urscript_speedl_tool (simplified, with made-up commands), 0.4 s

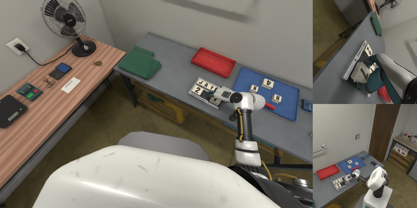R 374 646 359, 24 91 35, -81 -1 58, 55, tips 15 12 124, 23 83 125, 6 83 126, -10 43 56, -22 41 51. Base. Head 10 62. Camera 683, -1 89 45, 100 1 0

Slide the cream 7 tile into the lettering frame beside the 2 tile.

speedl(in_tool([0.015, 0.003, 0.009, 0.01, 0.02, 0.00]), a=5)
rq_move(147)
set_thumb([0.000, -0.003, 0.002])
set_index([0.000, 0.000, 0.000])
set_middle([0.000, 0.000, 0.000])
set_ring([0.000, 0.000, 0.000])
set_little([0.000, 0.000, 0.000])
set_base([0.000, 0.000, 0.000])
set_head([0.00, 0.00])
